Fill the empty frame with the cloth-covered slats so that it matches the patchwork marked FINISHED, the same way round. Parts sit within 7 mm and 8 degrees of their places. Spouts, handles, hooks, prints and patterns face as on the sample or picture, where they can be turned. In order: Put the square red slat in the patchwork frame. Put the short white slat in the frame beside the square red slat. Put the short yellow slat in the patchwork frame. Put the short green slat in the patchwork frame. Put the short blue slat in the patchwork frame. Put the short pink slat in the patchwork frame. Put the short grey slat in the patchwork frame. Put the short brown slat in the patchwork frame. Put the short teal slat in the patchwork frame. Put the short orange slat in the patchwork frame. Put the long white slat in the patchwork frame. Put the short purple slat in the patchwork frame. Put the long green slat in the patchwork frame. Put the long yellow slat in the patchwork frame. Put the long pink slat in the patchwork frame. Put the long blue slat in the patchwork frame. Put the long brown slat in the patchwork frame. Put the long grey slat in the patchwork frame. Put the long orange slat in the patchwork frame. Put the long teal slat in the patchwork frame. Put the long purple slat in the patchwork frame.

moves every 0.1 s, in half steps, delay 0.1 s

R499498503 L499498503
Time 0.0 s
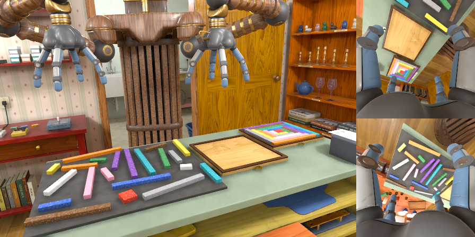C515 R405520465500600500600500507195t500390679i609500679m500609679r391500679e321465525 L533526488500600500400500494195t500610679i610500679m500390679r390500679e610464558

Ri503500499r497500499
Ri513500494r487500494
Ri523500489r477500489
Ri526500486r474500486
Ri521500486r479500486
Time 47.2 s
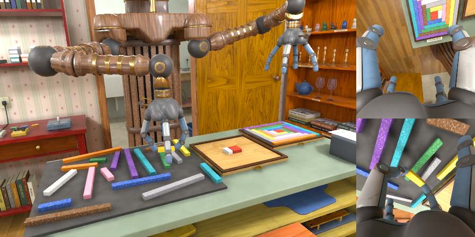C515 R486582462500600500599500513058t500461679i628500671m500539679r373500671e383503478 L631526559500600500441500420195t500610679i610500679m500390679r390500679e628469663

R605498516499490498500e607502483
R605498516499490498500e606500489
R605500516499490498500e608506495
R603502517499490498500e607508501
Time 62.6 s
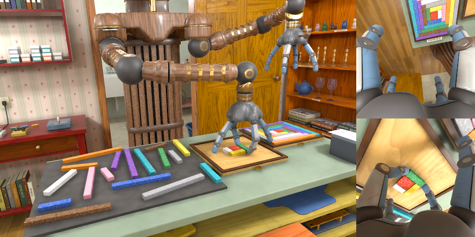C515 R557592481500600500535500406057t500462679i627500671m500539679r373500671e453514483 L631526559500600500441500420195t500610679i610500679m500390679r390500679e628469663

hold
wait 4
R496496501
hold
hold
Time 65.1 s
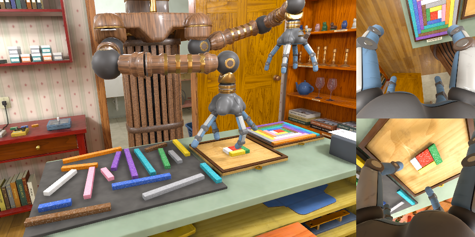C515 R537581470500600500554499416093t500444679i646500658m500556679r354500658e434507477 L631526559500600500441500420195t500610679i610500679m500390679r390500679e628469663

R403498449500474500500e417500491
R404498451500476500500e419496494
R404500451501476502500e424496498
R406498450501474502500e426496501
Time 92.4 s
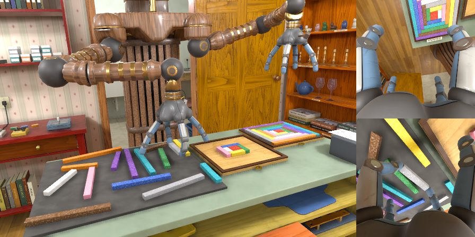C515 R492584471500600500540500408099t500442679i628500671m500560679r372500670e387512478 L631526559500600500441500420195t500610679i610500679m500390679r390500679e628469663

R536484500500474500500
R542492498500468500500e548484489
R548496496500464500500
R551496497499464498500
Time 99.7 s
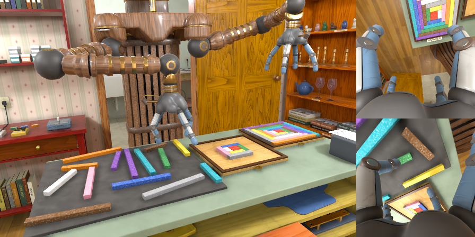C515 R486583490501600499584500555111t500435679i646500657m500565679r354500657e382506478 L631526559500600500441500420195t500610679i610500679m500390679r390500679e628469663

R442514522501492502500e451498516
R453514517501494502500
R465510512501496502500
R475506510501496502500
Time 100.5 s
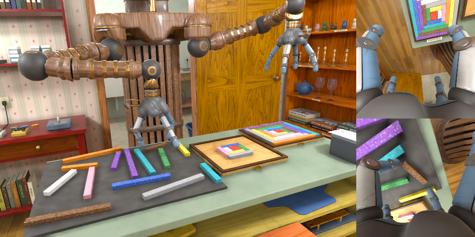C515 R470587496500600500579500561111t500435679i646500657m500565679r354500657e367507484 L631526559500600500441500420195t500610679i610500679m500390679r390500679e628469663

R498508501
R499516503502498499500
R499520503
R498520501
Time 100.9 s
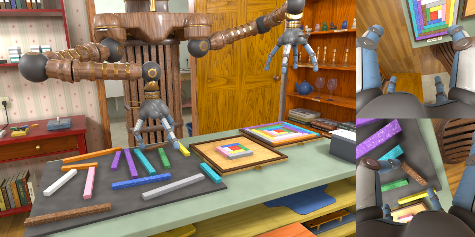C515 R470589497500600501579500562111t500435679i646500657m500565679r354500657e367508484 L631526559500600500441500420195t500610679i610500679m500390679r390500679e628469663

R498518501
R498514501
R498508501
R498504501
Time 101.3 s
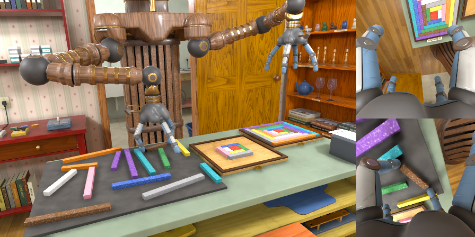C515 R470593497500600501579500562111t500435679i646500657m500565679r354500657e367511484 L631526559500600500441500420195t500610679i610500679m500390679r390500679e628469663

hold
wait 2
Rt500505500m500495500
hold
Rt500506500m500495500
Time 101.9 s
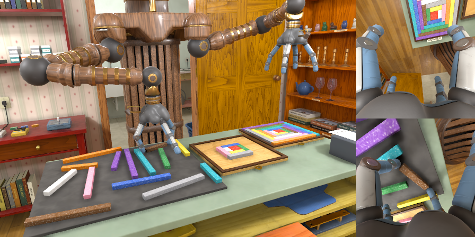C515 R470594497500600501579500562109t500436679i646500657m500564679r354500657e368511484 L631526559500600500441500420195t500610679i610500679m500390679r390500679e628469663

Rt500501500m500499500
Rt500504499i498500502m500494499r503500502
Rt500505499i495500505m500493499r507500506
Ri493500506m500493499r508500506
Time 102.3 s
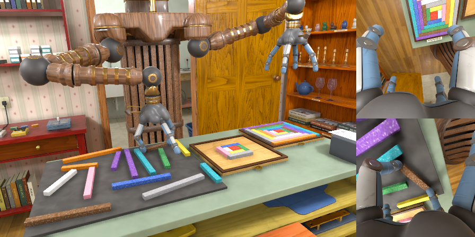C515 R470594497500600501579500562100t500441679i645500658m500560679r356500659e368511484 L631526559500600500441500420195t500610679i610500679m500390679r390500679e628469663

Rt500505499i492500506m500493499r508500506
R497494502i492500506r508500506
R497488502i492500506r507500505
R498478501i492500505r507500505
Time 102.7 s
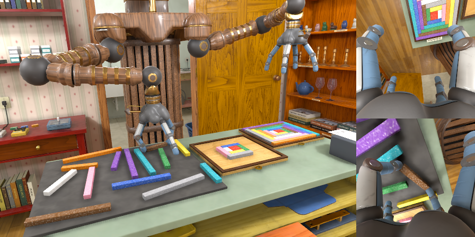C515 R470593497500600501579500562099t500441679i635500666m500559679r366500667e367511484 L631526559500600500441500420195t500610679i610500679m500390679r390500679e628469663

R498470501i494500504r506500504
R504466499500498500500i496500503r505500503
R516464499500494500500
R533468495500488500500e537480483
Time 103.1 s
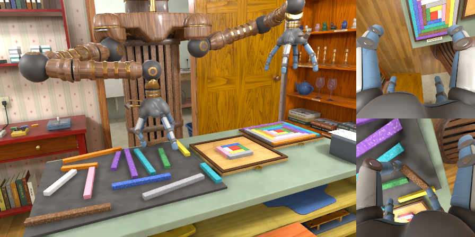C515 R471586496500600500578500563099t500441679i629500671m500559679r373500671e368508483 L631526559500600500441500420195t500610679i610500679m500390679r390500679e628469663

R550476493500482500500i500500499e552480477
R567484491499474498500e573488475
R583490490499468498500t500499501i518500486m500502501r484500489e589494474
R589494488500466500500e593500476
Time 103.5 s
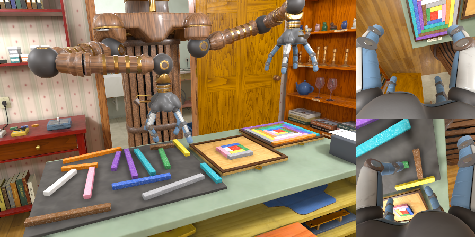C515 R484582495500600500567500574088t500445678i628500670m500553678r373500671e379504479 L631526559500600500441500420195t500610679i610500679m500390679r390500679e628469663

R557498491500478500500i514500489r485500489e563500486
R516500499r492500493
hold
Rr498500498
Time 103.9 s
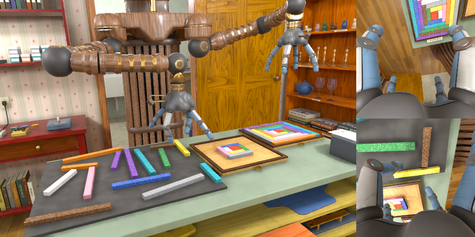C515 R495582493499600501556500583093t500444679i645500657m500556679r355500659e392503476 L631526559500600500441500420195t500610679i610500679m500390679r390500679e628469663

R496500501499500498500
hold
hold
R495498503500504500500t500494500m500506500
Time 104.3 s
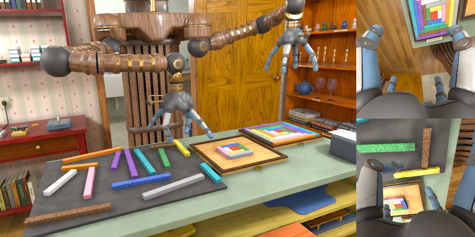C515 R494582493500600500556500583093t500444679i646500657m500556679r354500657e391503476 L631526559500600500441500420195t500610679i610500679m500390679r390500679e628469663

R489498502500508500500t500491500m500509500
R482498505500514500500
R476498507500522500500
R470500506500530500500
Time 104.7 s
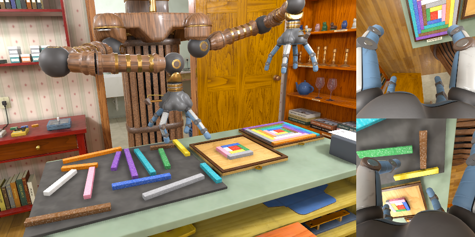C515 R492581494500600500563500578109t500435679i646500657m500564679r354500657e390504476 L631526559500600500441500420195t500610679i610500679m500390679r390500679e628469663

R467502508500534500500
R465504509500536500500
R462506508500538500500e465506509
R464510507500538500500e468508510
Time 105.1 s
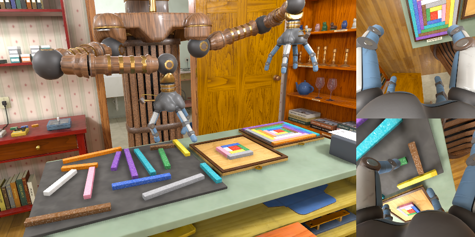C515 R485582495500600500581500558110t500435679i646500657m500565679r354500657e383505478 L631526559500600500441500420195t500610679i610500679m500390679r390500679e628469663

R468512507500538500500e472510509
R476512507500536500500
R480512506500532500500
R482512505501524502500
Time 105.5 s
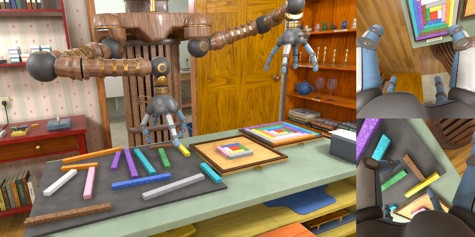C515 R479585496500600500594500533110t500435679i646500657m500565679r354500657e377507480 L631526559500600500441500420195t500610679i610500679m500390679r390500679e628469663

R485510503501518502500
R489508502500512500500
R492504503500506500500
R496500501500502500500
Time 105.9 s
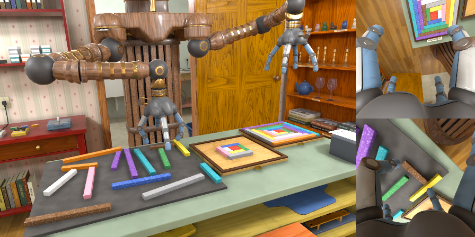C515 R477587497500600500598500521110t500435679i646500657m500565679r354500657e374510481 L631526559500600500441500420195t500610679i610500679m500390679r390500679e628469663

hold
R498500501
hold
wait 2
R488504501
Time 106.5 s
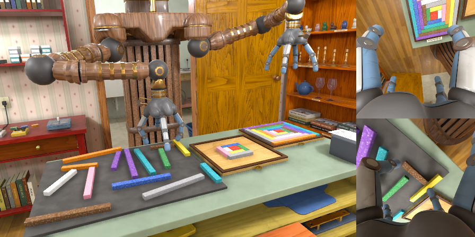C515 R477587497500600500598500520110t500435679i646500657m500565679r354500657e374510481 L631526559500600500441500420195t500610679i610500679m500390679r390500679e628469663

R480508499499502498500
R483510500
R489510502500500500500
R494508502
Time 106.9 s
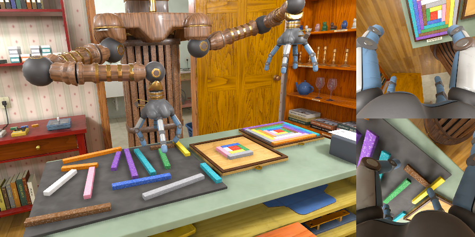C515 R474589496500600500598500519110t500435679i646500657m500565679r354500657e371511483 L630526559500600500441500420195t500610679i610500679m500390679r390500679e628469663

R497506499
R496502501
R494500502
R486498500
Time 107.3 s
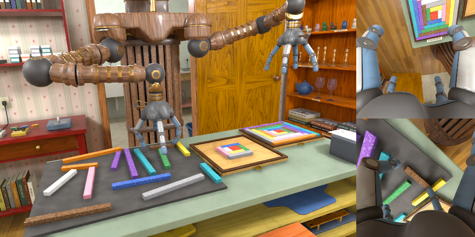C515 R473590496500600500598500520110t500435679i646500657m500565679r354500657e370512483 L631526559500600500441500420195t500610679i610500679m500390679r390500679e628469663

R479498497
R482500498
hold
R502500503
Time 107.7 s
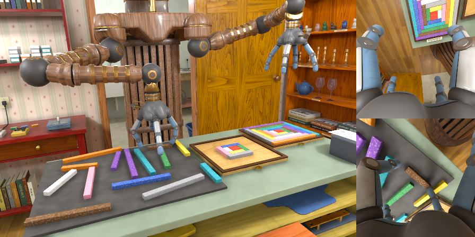C515 R470590496500600500598500520111t500435679i646500657m500565679r354500657e367512484 L630526559500600500441500420195t500610679i610500679m500390679r390500679e628469663

R508500504
R507500503
Re507492496
hold
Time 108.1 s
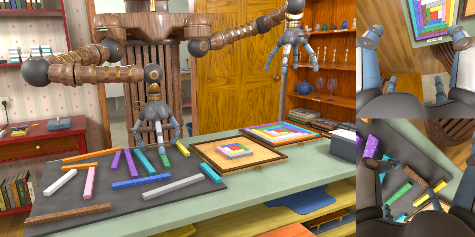C515 R472591496500600500598500520110t500435679i646500657m500565679r354500657e369512484 L631526559500600500441500420195t500610679i610500679m500390679r390500679e628469663

hold
R496492501
R496490501
R497500502
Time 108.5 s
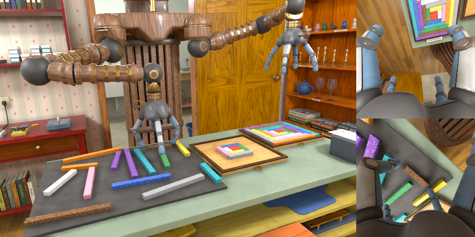C515 R472590496500600500598500520110t500435679i646500657m500565679r354500657e369511483 L631526559500600500441500420195t500610679i610500679m500390679r390500679e628469663

R497514502
R498518501
R498514501
R497508502
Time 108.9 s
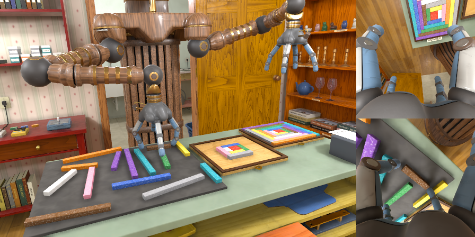C515 R472592496500600500598500520111t500435679i646500657m500565679r354500657e368512484 L631526559500600500441500420195t500610679i610500679m500390679r390500679e628469663

R497504502
hold
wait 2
Rt500505500m500495500
hold
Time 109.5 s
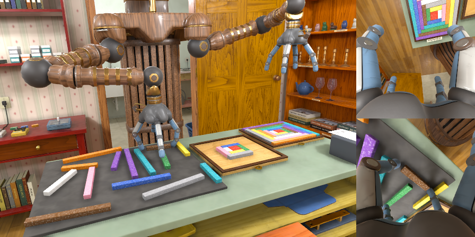C515 R472593496500600500598500520111t500435679i646500657m500565679r354500657e368513484 L631526559500600500441500420195t500610679i610500679m500390679r390500679e628469663

Rt500505500m500495500
Rt500505500m500495500
Rt500504499i499500502m500495499r502500502
Rt500504499i496500504m500493499r507500506
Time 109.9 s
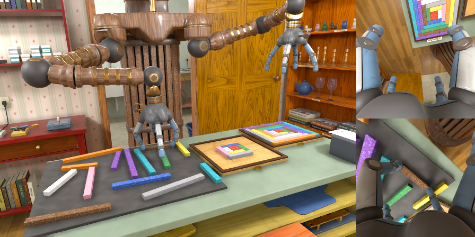C515 R472593496500600500598500520100t500441679i646500657m500560679r354500657e368513484 L631526559500600500441500420195t500610679i610500679m500390679r390500679e628469663

R498500501t500505499i493500506m500492498r507500506
Ri492500506r508500506
R498494501i492500506r508500506
R497486502i492500506r508500506
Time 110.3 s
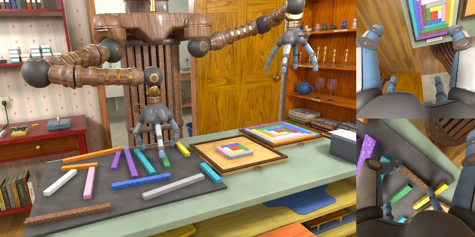C515 R472593496500600500598500520099t500441679i638500663m500559679r362500664e369513484 L631526559500600500441500420195t500610679i610500679m500390679r390500679e628469663

R497478502i492500505r508500505
R498470501i492500505r506500504
R504466499499502498500
R513464498500506500500i497500502r503500502
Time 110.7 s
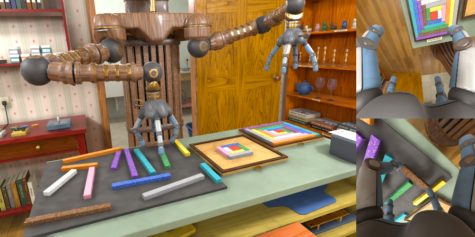C515 R472588496500600500598500519099t500441679i629500670m500559679r371500670e368511484 L631526559500600500441500420195t500610679i610500679m500390679r390500679e628469663

R527468497500512500500
R543476493500520500500
R560484493500526500500e564494476
R573490490500532500500e575498476
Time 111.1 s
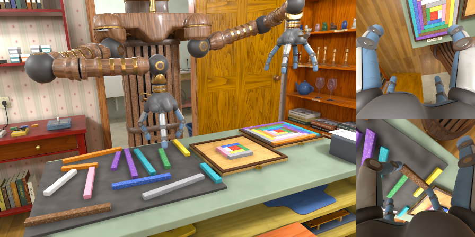C515 R480582495500600500600500508099t500441679i627500671m500559679r373500672e375509481 L631526559500600500441500420195t500610679i610500679m500390679r390500679e628469663

R581494489500534500500e584502477
R584498489499534498500
R584498489499536498500
R584498489499536498500
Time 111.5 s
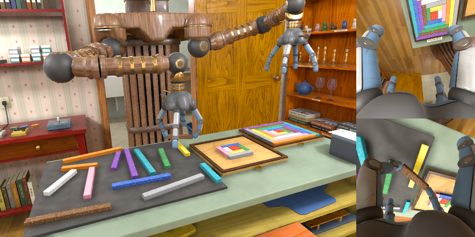C515 R498581492500600500598500482099t500441679i627500671m500559679r373500672e393509476 L631526559500600500441500420195t500610679i610500679m500390679r390500679e628469663

R586498488499536498500e589502493
R585498486499534498500
R585498486499534498500
R586498488499536498500
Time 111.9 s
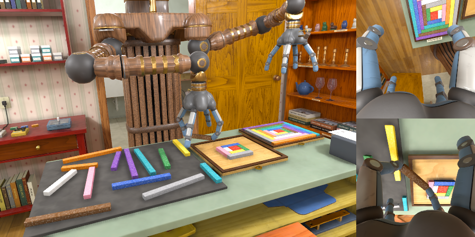C515 R517581489499600501590501456099t500441679i627500671m500559679r373500672e412510475 L631526559500600500441500420195t500610679i610500679m500390679r390500679e628469663

R586498488498536497500e585502508
R586500488498534497500e584496511
R583502487499534498500
R580504487499536498500
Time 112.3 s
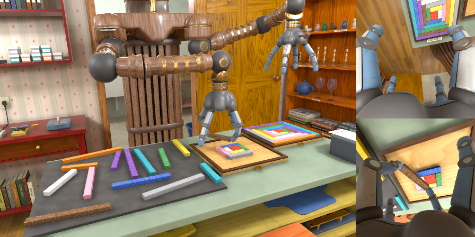C515 R537582487499600501574501433099t500441679i627500671m500559679r373500672e431510476 L631526559500600500441500420195t500610679i610500679m500390679r390500679e628469663

R574506489496536498500
R565508490496534498500
R557510491499532498500e558504521
R546512493499530498500e549504520
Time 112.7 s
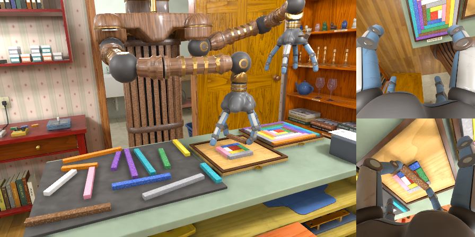C515 R553583484499600500553501415099t500441679i627500671m500559679r373500672e448511481 L631526559500600500441500420195t500610679i610500679m500390679r390500679e628469663

R535510495498526497500e540506516
R525510495498520497500e528506513
R517506496499512498500
R509502499499506498500
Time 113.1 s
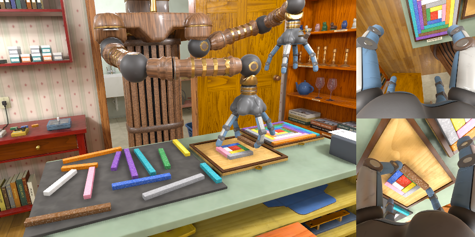C515 R561586483500600500537500407099t500441679i627500671m500559679r373500672e456512484 L631526559500600500441500420195t500610679i610500679m500390679r390500679e628469663

R503498501
R498498501
hold
hold
R497506502
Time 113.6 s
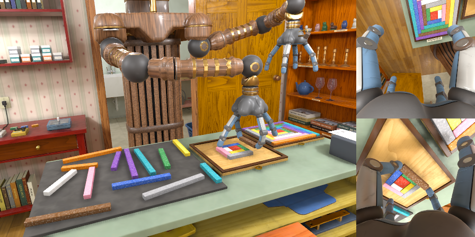C515 R563586483500600500536500407099t500441679i627500671m500559679r373500672e457512485 L631526559500600500441500420195t500610679i610500679m500390679r390500679e628469663

R497516502
R496520501
R498518501
R496514501
